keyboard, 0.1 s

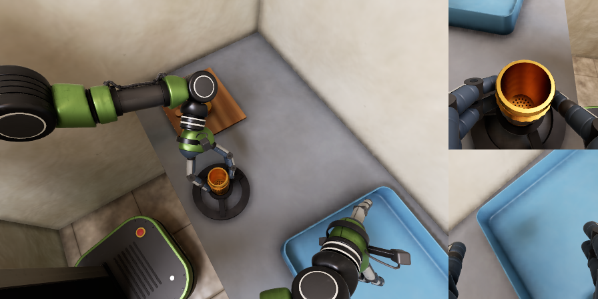R 268 550 39, 67 74 11, -7 21 -98, 126, tips 0 -75 146, 12 74 147, -12 74 147. L -48 612 195, 43 63 -65, -83 0 -55, 50, tips 0 35 145, 12 -32 147, -12 -33 146. Base. Camera 1522, -5 91 41, 100 5 0

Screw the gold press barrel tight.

L> s1 q4 z3 thumb 0 2 0 index 0 -1 0 middle 0 -1 0
